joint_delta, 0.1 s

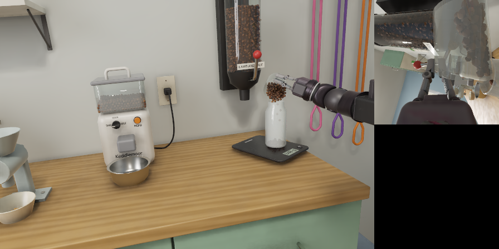R joints -43 93 110 -61 44 -20, 569 649 254, 11 94 33, 1 33 -94, 6. Torso joints 589. Camera -370 373 378, 79 56 -27, 56 -83 -8

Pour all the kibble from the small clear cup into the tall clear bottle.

R500500500498501497494
